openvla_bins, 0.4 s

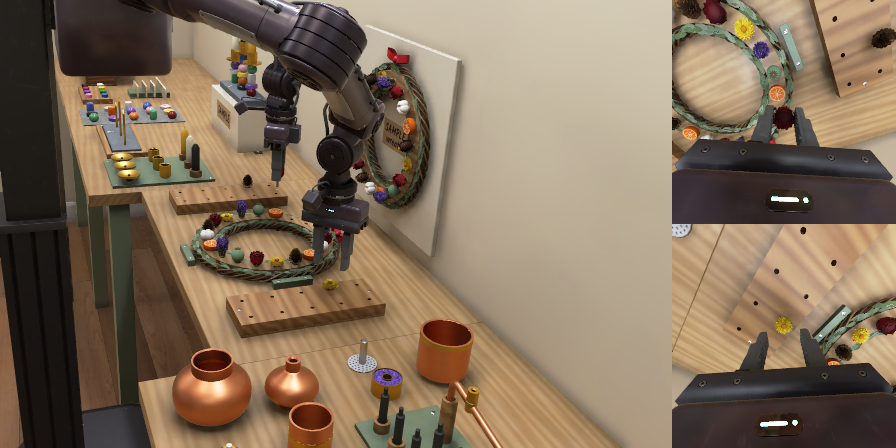R -8 65 1300, -7 91 40, -91 -23 36, 42. L -130 -114 1594, -7 91 40, 13 -39 91, 26. Base. Camera 664, 7 -91 -40

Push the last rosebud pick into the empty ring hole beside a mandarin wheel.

129 129 128 128 128 128 98 153 165 126 129 123 126 1 128 128 128
